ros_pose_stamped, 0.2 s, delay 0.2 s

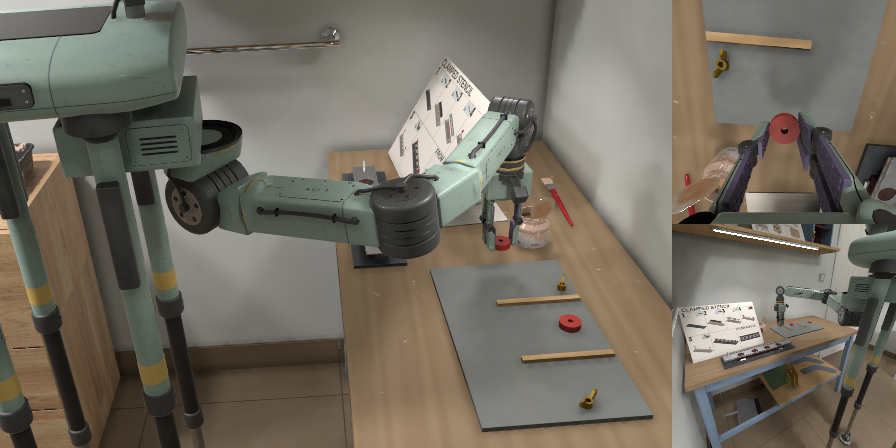R 763 44 90, 0 0 -100, -100 0 0, 35. Base. Camera 307 -1112 809, 10 87 -49, 99 -14 -4
pose: {position: {x: 0.7627, y: 0.0445, z: 0.0899}, orientation: {x: -0.706, y: 0.708, z: -0.002, w: 0.001}}
gripper: {position: 0.0349}
base: {forward: 0.0000, left: 0.0000, turn_left: 0.000}

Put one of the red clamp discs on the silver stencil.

pose: {position: {x: 0.7622, y: 0.0444, z: 0.0920}, orientation: {x: -0.706, y: 0.708, z: -0.001, w: 0.000}}
gripper: {position: 0.0262}
